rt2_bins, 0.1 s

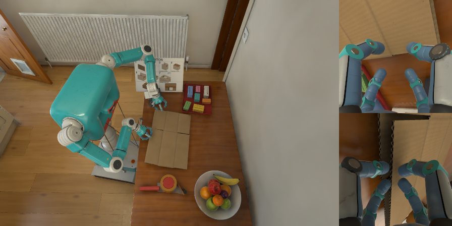R 380 -18 808, 64 6 -77, 62 -64 46, 21, tips 0 -20 118, 14 0 117, 0 14 117, -19 0 120. L 419 224 843, 31 -13 -94, -87 -45 -22, 44, tips 0 29 123, 29 0 123, 0 -29 123, -29 0 123. Base. Camera 629 -665 2129, -9 55 -83, 98 17 1

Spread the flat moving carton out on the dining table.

0 128 119 132 123 132 147 214 128 128 128 128 128 128 128 128 128 129 128 128 128 128 128 128 128 128 165 128 128 128 128 128 128 128 128 128 128 128 128 128 128 128
